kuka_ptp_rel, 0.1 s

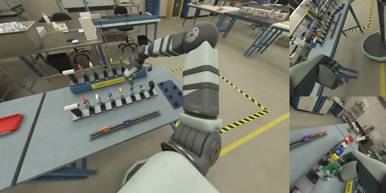R joints 144 35 1 87 -15 -53 -80, 518 -289 177, -1 0 -100, 32 95 0, 4, tips 13 30 104, 20 47 105, 5 46 105, -8 36 47. L joints 157 26 -90 115 -65 -47 -100, 197 482 159, -8 9 -99, -61 79 12, 30, tips 13 -18 104, 17 -60 105, 3 -60 105, -11 -61 103. Torso joints 714. Base. Head -41 50. Camera 111 -50 602, 48 -42 -77, -66 -75 0

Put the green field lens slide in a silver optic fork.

R: PTP_REL {A1 -0.24, A2 0.47, A3 0.24, A4 -0.08, A5 -0.15, A6 0.16, A7 0.13}
R: GRIP(0.0)
L: GRIP(29.5)
